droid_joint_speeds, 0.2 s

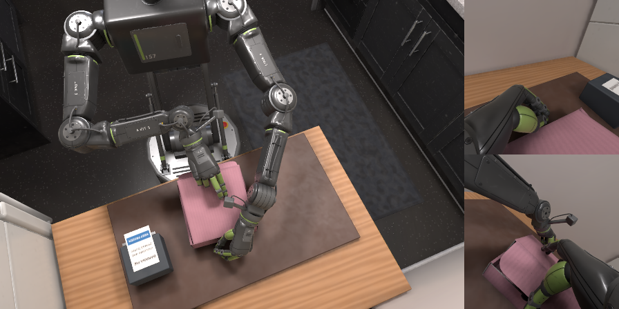R joints 76 12 -84 104 28 -81 75, 504 84 117, 24 8 -97, 92 29 26, 96, tips 15 -19 119, 23 106 124, 7 106 125, -10 40 66, -21 39 59. L joints 69 21 -72 49 93 -35 24, 695 63 46, -3 -65 -76, -100 4 0, 0, tips 15 -42 124, 24 -51 126, 6 -50 125, -10 -41 61, -22 -40 55. Torso joints 418. Camera 882 89 1139, -41 6 -91, 18 98 -2

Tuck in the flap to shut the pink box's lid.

[-0.09, 0.02, -0.08, -0.06, -0.26, 0.15, 0.06, 0.00, 0.000, 0.000, 0.000, 0.000, 0.000, 0.000, 0.000, 0.000, 0.000, 0.000, 0.000, 0.000, 0.000, 0.000, 0.000, 0.00, 0.00, 0.00, 0.00, 0.00, 0.00, 0.00, 1.00, 0.000, 0.000, 0.000, 0.000, 0.000, 0.000, 0.000, 0.000, 0.000, 0.000, 0.000, 0.000, 0.000, 0.000, 0.000, 0.000]
